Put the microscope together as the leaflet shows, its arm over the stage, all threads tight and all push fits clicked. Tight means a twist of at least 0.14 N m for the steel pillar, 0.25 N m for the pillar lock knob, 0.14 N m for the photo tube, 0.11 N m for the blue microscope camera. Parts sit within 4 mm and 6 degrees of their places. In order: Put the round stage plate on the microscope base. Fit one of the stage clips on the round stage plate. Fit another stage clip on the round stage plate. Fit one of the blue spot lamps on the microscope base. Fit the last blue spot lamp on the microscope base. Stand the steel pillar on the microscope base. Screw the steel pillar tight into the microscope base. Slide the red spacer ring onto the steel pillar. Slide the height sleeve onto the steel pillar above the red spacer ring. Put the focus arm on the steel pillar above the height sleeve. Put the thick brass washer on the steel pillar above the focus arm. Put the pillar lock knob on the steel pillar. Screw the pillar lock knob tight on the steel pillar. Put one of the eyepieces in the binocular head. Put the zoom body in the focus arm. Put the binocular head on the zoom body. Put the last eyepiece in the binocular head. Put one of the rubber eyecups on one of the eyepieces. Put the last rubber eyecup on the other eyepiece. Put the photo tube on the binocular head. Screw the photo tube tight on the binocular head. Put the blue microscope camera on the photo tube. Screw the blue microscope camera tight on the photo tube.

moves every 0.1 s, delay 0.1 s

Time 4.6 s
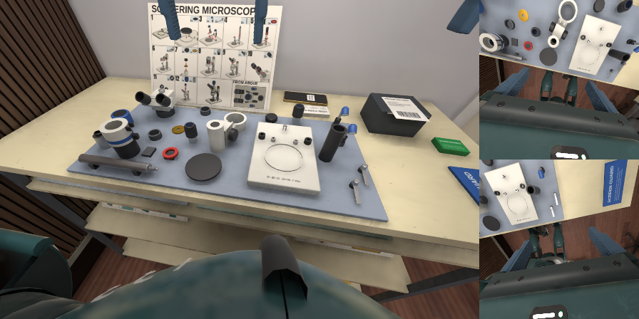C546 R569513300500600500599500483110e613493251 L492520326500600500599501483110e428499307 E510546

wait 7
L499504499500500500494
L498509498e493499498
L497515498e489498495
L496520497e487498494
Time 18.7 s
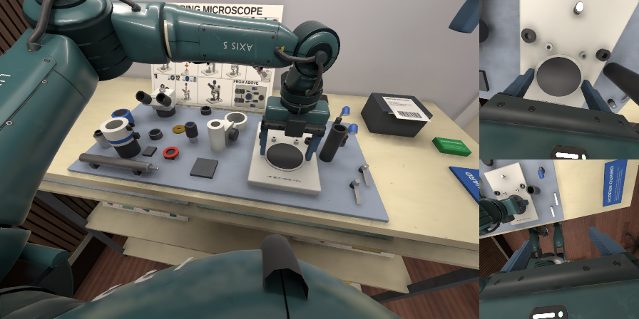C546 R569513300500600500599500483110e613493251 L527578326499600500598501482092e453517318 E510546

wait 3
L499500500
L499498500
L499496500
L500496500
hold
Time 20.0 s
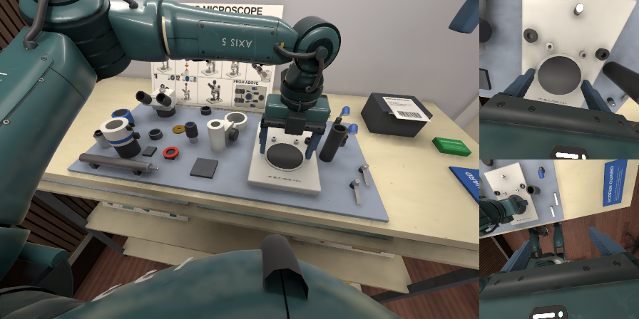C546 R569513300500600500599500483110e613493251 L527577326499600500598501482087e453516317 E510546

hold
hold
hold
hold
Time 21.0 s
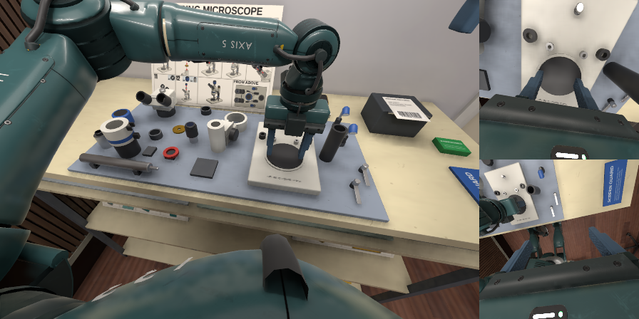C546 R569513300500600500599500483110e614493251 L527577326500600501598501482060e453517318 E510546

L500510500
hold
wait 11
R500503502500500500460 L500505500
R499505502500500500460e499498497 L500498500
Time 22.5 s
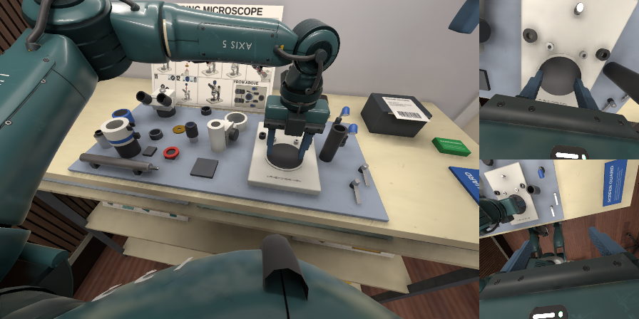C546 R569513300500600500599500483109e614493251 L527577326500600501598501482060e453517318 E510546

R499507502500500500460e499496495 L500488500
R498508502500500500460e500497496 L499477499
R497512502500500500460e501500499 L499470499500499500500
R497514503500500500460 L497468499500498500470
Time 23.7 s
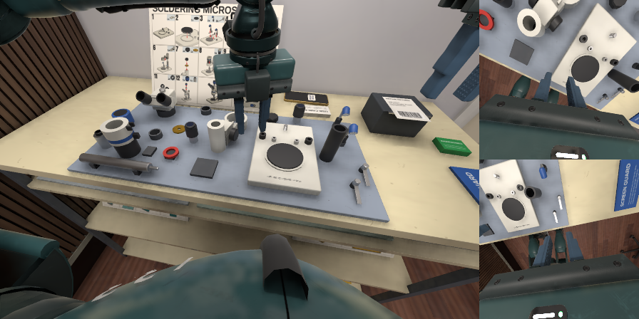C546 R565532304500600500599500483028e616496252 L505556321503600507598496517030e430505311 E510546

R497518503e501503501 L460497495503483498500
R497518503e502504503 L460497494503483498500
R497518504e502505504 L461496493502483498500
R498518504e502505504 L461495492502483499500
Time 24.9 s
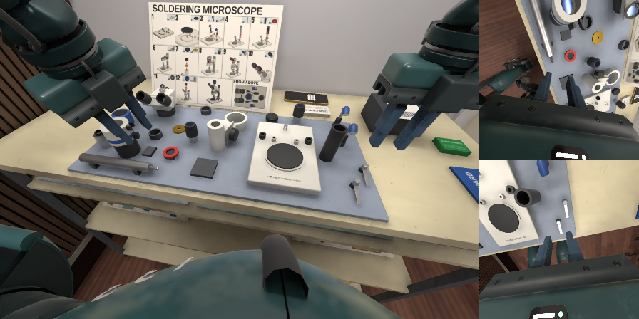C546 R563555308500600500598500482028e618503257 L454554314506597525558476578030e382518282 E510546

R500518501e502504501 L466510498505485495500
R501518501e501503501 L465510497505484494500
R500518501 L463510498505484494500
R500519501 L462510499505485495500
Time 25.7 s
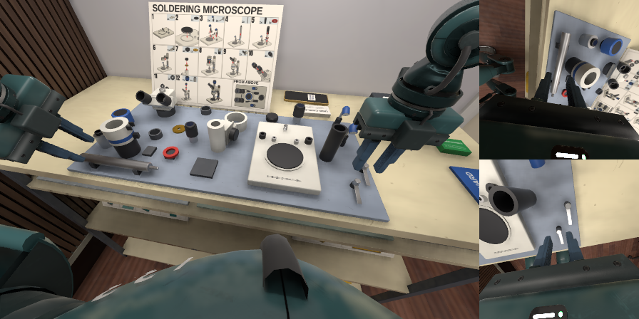C546 R562570308500600500598500482028e619508260 L426564314507591540517459590030e369547252 E510546

R500509500 L501517507
R499507500 L501514504
L501507503
hold
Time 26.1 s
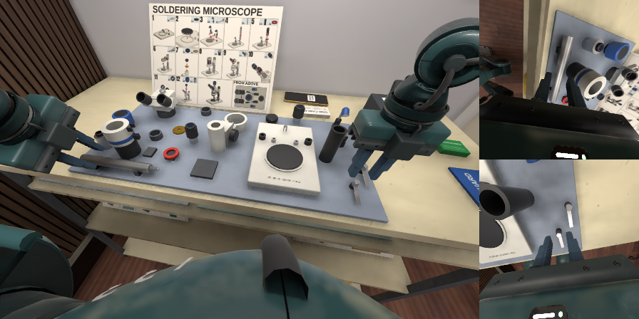C547 R560574305500600500598500481028e617509257 L423570314507591541517458589030e366550248 E510546

L500500500
hold
R500500500500500500494
R500503499
R499507498
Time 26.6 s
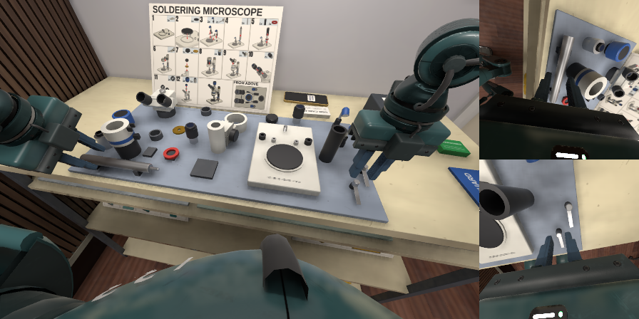C547 R560574305500600500598500481022e617509257 L423571314507591541517458589030e366549248 E510546

R499510498
R499511498
R500511499
R500509500
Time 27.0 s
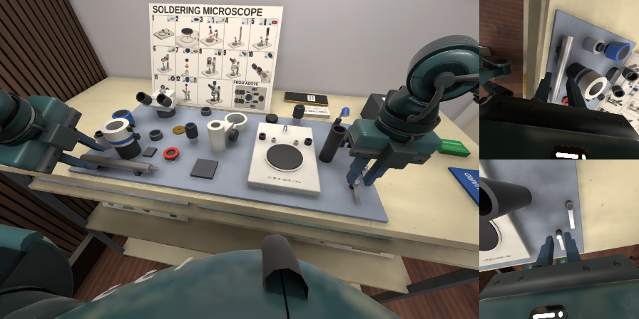C547 R559578304500600500598500482022e617510258 L423571314507591541517458589030e366549248 E510546

R500505500
hold
hold
hold
R501501501500501500478
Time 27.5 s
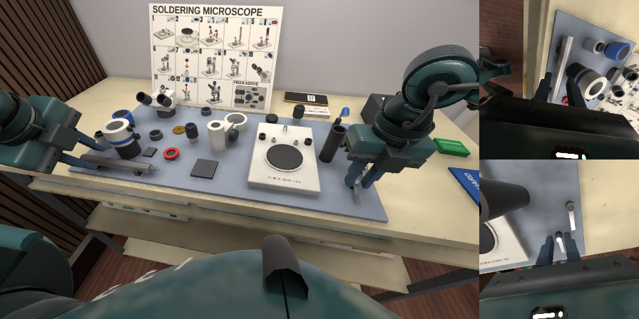C547 R559580304500600500598500481022e617511259 L423571314507591541517458589030e366549248 E510546

hold
hold
R500500500
hold
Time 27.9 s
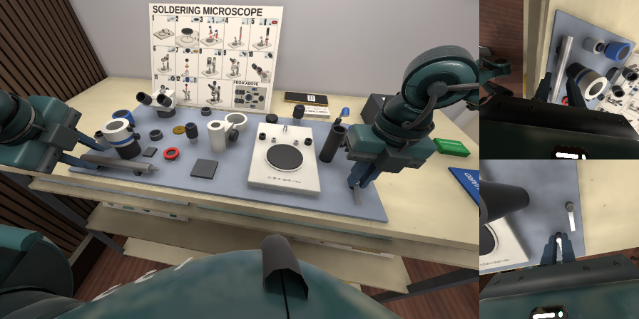C547 R559580305500600500598500481011e617511259 L423571314507591541517458589030e366549248 E510546

hold
R500498500
R500496500
R500494500
R500494500
R500494500
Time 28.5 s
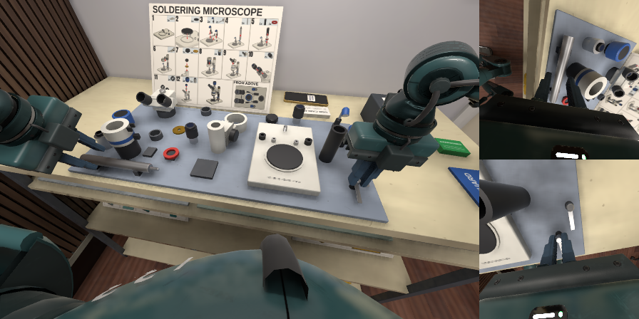C547 R559579305500600500598500481011e617511258 L423571314507591541517458589030e366549248 E510546

R500494500
R500495500
hold
R500499500
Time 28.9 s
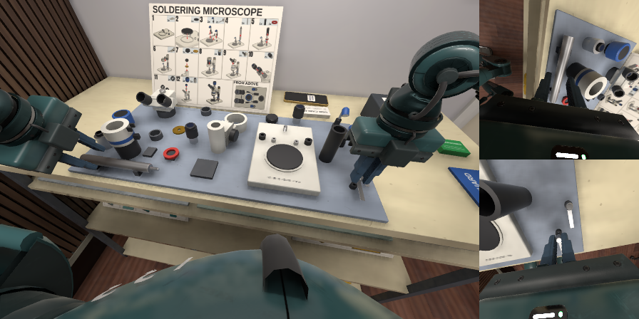C547 R559576304500600500598500481011e617510258 L423571314507591541517458589030e366549248 E510546

hold
hold
R499496501
R499491501e497494497
R499485501e497492495
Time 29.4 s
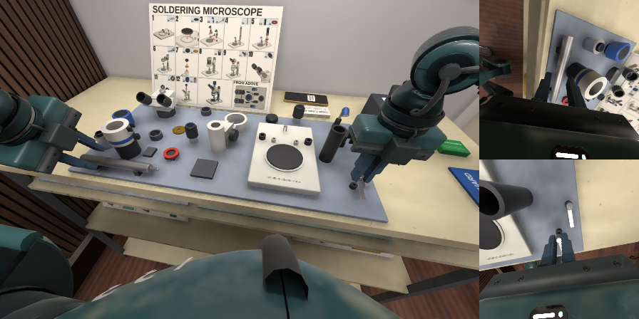C547 R559575305500600500598500481011e617510258 L423571314507591541517458589030e366549248 E510546

R498482501e498493497
R491483502e494491503
R483487505e488490510
R475491509e482489517
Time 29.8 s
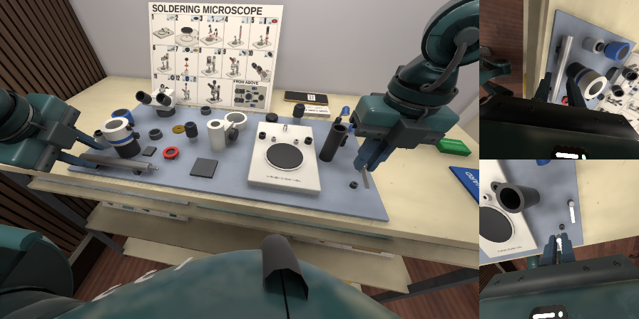C546 R559568308500600500598500481011e618506260 L426571317507591541517458589030e369550250 E510546

R469494512e478489522
R467497513e475491523
R467498513e474493522
R468498517e474495522
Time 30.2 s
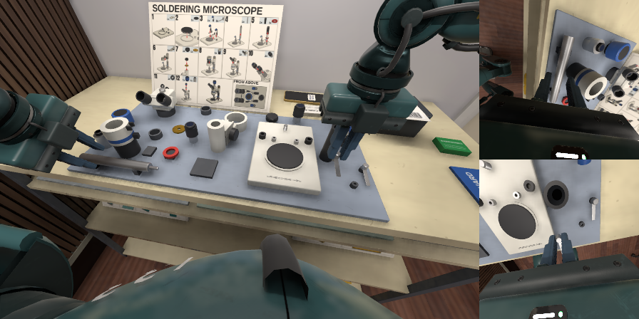C546 R546566313501600499598499481011e608502269 L426571316507591541517458589030e369550250 E510546

R471499521e473497522
R475501525e474501521
R478502527e475503520
R480502529e475505519
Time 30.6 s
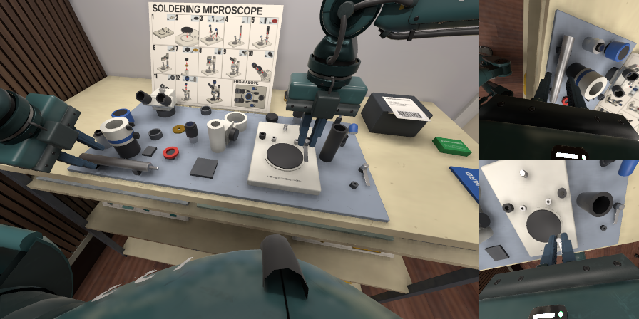C546 R534566323500600499598499481011e596501279 L426571316507591541517458589030e369550250 E510546

R481502530e475506518
R481501529e474506516
R482501526
R486505518
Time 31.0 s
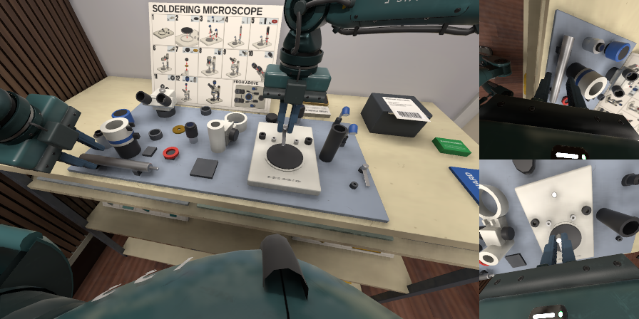C546 R526566335500600499598500481011e585503287 L426571316507591541517458589030e369550250 E510546

R491509511
R497511505
R500511502
R501507500
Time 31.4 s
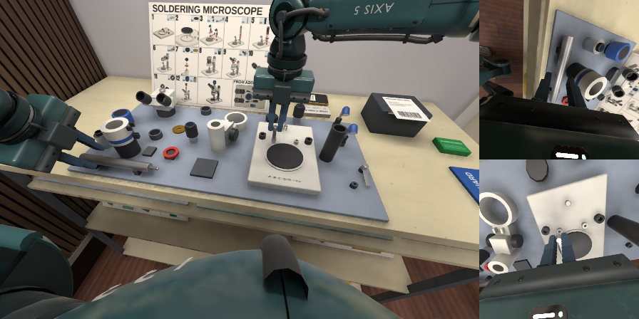C546 R522570340500600499598500481011e579506291 L426571317507591541517458589030e369550250 E510546

hold
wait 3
R500500501
R500501501
hold
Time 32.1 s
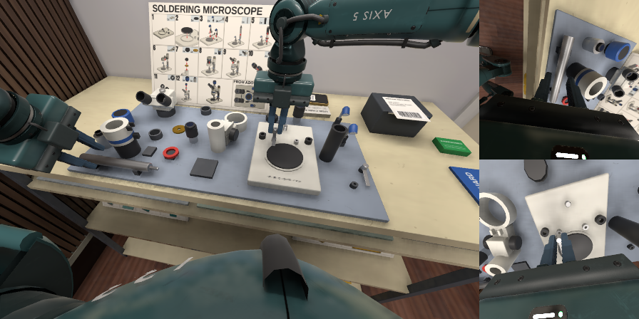C546 R523571340500600500598500481011e579507291 L426571317507591541517458589030e369550250 E510546

R501502500
R501503500
R501504500
R500505500
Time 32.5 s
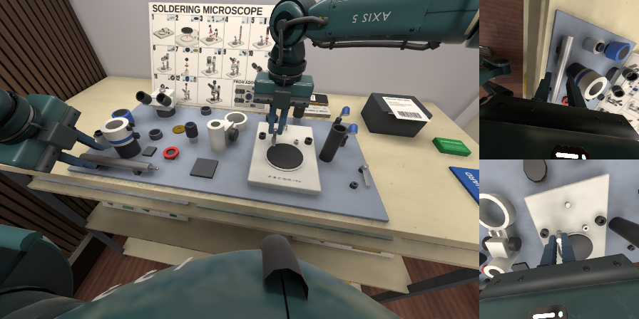C546 R523572340500600500598500481011e579507291 L426571317507591541517458589030e369550250 E510546

R500504500
R499504499
R500505499
R500500500
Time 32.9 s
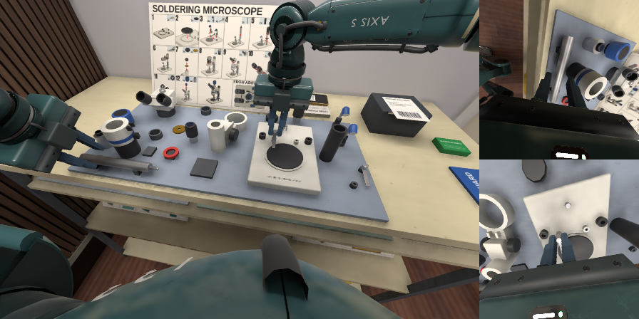C546 R523573340500600500598500481011e580508292 L426571317507591541517458589030e369550250 E510546

hold
hold
hold
hold
hold
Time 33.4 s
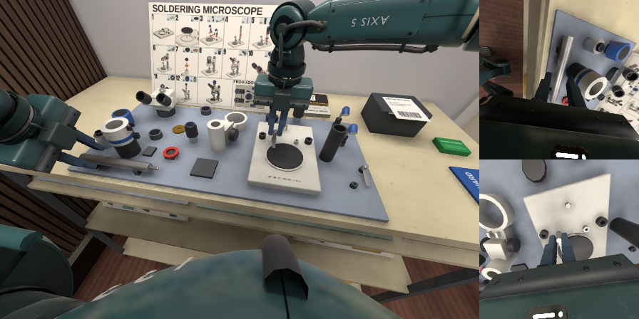C546 R523573340500600500598500481011e580508292 L426571317507591541517458589030e369550250 E510546

R499500499
R499500498
hold
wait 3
R500502500
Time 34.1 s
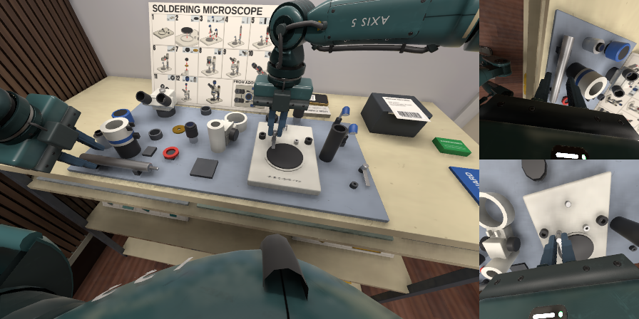C546 R523573339500600500598500481011e580508292 L426571317507591541517458589030e369550250 E510546

R500504500
R500504500
R500504500
R500504500
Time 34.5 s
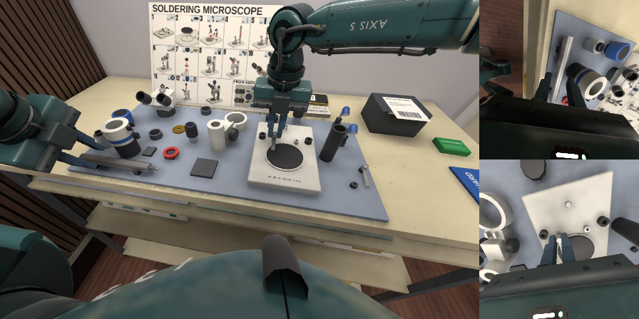C546 R523574339500600500598500481011e580508292 L426571317507591541517458589030e369550250 E510546

R500504500
R500504500
R500504500
R500504499
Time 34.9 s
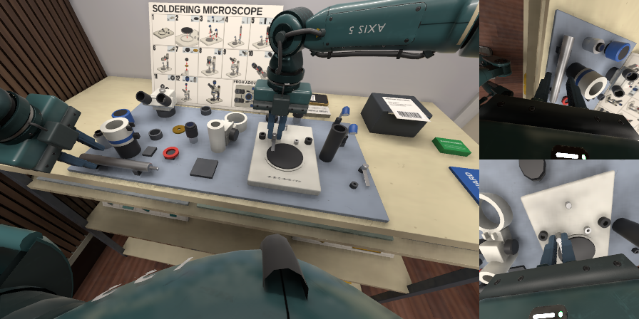C546 R523576340500600500598500481011e580509292 L426571317507591541517458589030e369550250 E510546

R500505499
R500506500
hold
R500507499
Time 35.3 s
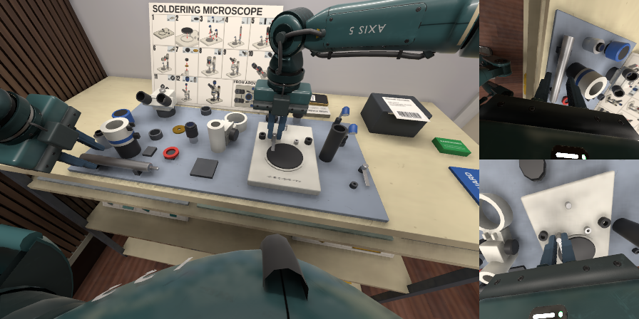C546 R523576340500600500598500481011e580509292 L426571317507591541517458589030e369550250 E510546

R500508499
hold
R500508499499499500500
R500501501500500500500
hold
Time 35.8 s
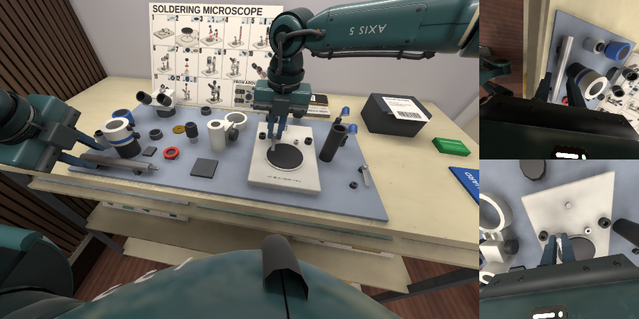C546 R523576340500600500598500481011e580509292 L426571317507591541517458589030e369550250 E510546

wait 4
R500500500
hold
hold
R501500501
hold
R500500501
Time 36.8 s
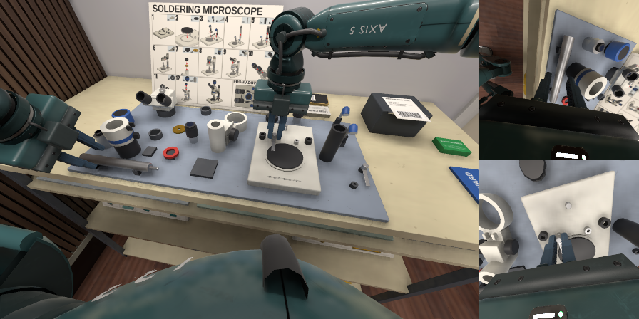C546 R523576340500600500598500481011e580509292 L426571317507591541517458589030e369550250 E510546

R500500500
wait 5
R500500501500500500514
R500500501500500500508
hold
hold
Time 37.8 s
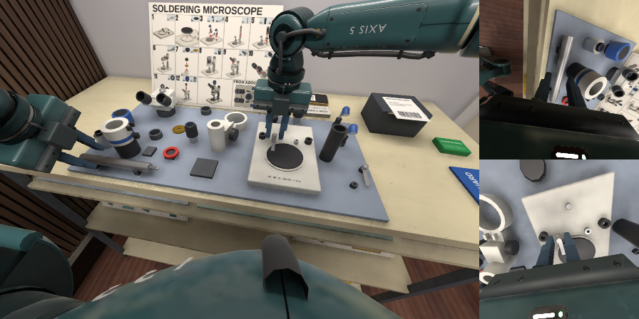C546 R523576340500600500598500481019e580509292 L426571317507591541517458589030e369550250 E510546

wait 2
R500495499
R500490499
R500483500
R501479500500500500504
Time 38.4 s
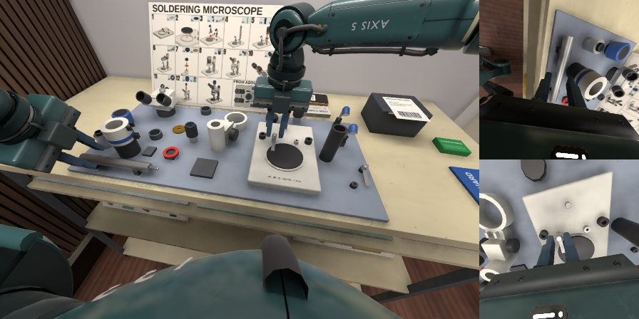C546 R523573340500600500598500481019e580508292 L426571316507591541517458589030e369550250 E510546

R504477497
R509476494499500500500
R517479488
R525485483
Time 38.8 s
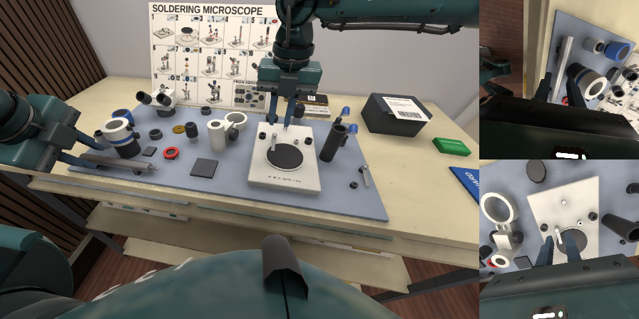C546 R525564338500600500598500481023e582505289 L426571316507591541517458589030e369550250 E510546

R529488479e529490480
R530489478
R530490479
R531492480
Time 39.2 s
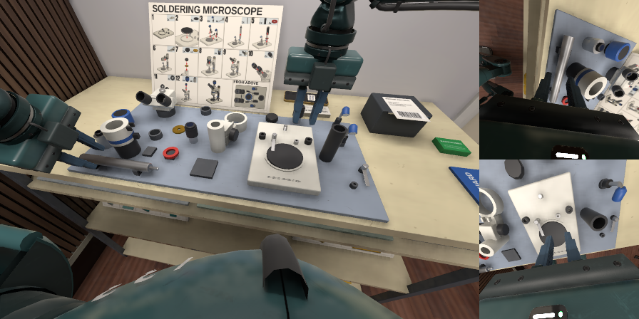C546 R536558330500600500598500481023e594501281 L426571316507591541517458589030e369550250 E510546

R532494482
R532497483e525501477
R533501487
R535504491
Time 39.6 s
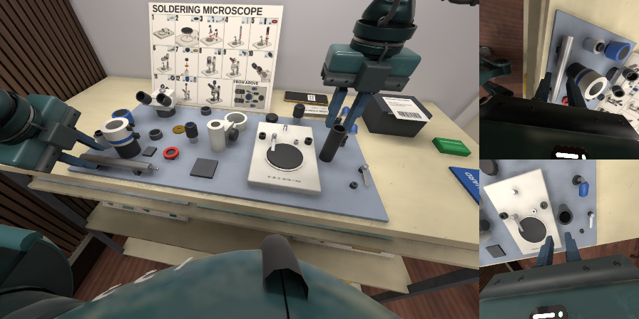C546 R550555322500600500598500481023e606501271 L426571317507591541517458589030e369550250 E510546

R535508493
R534513494
R527517496
R520521498e511510491
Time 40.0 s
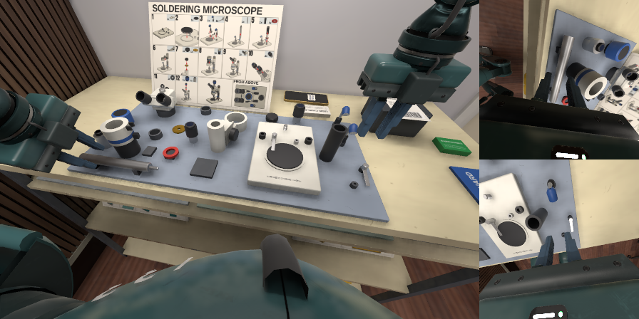C546 R565558319500600500598500481023e616506263 L426571317507591541517458589030e369550250 E510546

R512525499e507508496
R507528500
R503527500
R501524500
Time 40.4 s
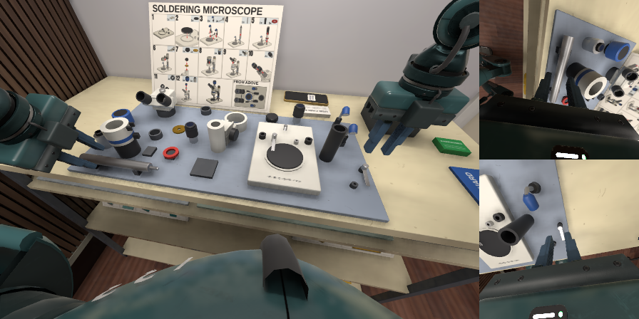C546 R571569318500600500598500481023e620511261 L426571317507591541517458589030e369550250 E510546

R500517500
R500512500
R500506500
hold
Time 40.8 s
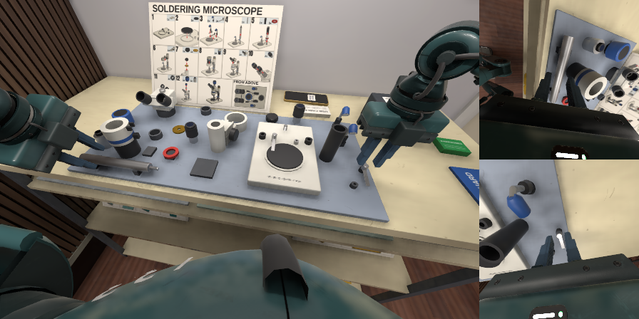C546 R571577318500600500598500481023e621514262 L426571316507591541517458589030e369550250 E510546

hold
R500501501
R500503501
R500504501
R500504500
